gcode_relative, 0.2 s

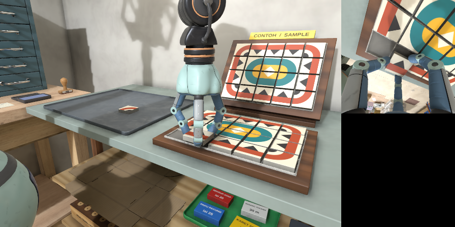R 317 -286 42, 1 -1 -100, -4 -100 1, 48, tips 0 -28 145, 30 17 146, -30 17 146. Base. Camera -68 -480 229, 78 54 -31, 56 -83 -1

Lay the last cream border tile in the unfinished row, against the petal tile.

G91 G1 X0.4 Y0.3 Z-4.8 A0.0 B0.0 C0.0 S34.3
M100 (thumb) 0.0 -12.6 5.8
M100 (index) 22.0 8.8 11.1
M100 (middle) -22.7 8.8 11.1
